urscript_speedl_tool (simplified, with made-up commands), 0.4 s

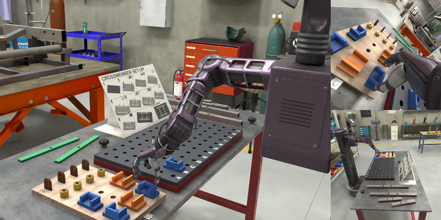R -40 531 970, 0 100 0, -84 0 54, 58, tips 13 4 104, 20 74 106, 5 74 105, -8 34 55, -18 33 50. Base. Camera 588, 1 31 95, 100 -3 0

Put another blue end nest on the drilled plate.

speedl(in_tool([0.000, 0.000, 0.004, 0.00, 0.00, 0.00]), a=5)
rq_move(71)
set_thumb([0.000, 0.000, 0.000])
set_index([0.000, 0.000, 0.000])
set_middle([0.000, 0.000, 0.000])
set_ring([0.000, 0.000, 0.000])
set_little([0.000, 0.000, 0.000])
set_base([0.000, 0.000, 0.000])
